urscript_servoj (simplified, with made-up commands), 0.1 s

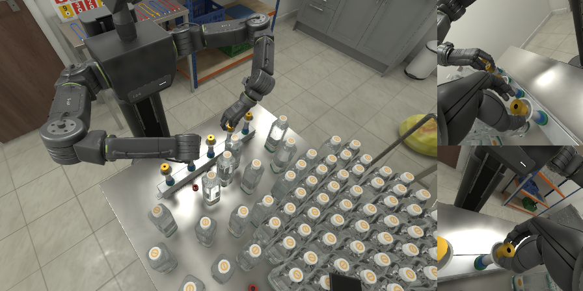R joints 102 26 -105 87 139 -80 -92, 448 -42 167, 1 1 -100, -81 59 0, 20, tips 13 23 104, 20 56 105, 5 56 105, -8 35 47, -18 35 43. L joints 109 55 -110 105 132 -63 -63, 449 158 178, 0 0 -100, 19 98 0, 38, tips 15 -14 105, 19 -65 106, 4 -65 105, -8 -34 51, -18 -34 46. Torso joints 684. Base. Camera 831 -242 823, -43 38 -82, 64 77 3
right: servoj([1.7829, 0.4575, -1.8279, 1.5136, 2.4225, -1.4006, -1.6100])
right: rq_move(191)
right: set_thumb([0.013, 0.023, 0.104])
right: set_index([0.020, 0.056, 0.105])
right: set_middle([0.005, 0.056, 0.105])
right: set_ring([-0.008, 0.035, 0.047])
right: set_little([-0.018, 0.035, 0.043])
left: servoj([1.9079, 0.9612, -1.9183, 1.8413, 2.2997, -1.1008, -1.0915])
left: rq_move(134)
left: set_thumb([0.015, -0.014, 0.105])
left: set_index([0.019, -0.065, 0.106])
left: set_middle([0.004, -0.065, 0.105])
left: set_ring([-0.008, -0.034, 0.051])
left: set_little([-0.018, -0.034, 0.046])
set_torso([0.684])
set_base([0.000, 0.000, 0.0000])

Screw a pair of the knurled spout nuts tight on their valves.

right: servoj([1.7834, 0.4563, -1.8277, 1.5137, 2.4227, -1.4006, -1.6094])
right: rq_move(238)
right: set_thumb([0.013, 0.037, 0.101])
right: set_index([0.019, 0.050, 0.103])
right: set_middle([0.005, 0.050, 0.103])
right: set_ring([-0.008, 0.034, 0.048])
left: servoj([1.9671, 0.9571, -1.9196, 1.8349, 2.3376, -1.1373, -1.0753])
left: rq_move(135)
left: set_thumb([0.013, -0.014, 0.105])
left: set_index([0.020, -0.064, 0.106])
left: set_middle([0.005, -0.065, 0.105])
left: set_ring([-0.008, -0.035, 0.054])
left: set_little([-0.018, -0.034, 0.048])
set_base([0.000, 0.000, 0.0001])
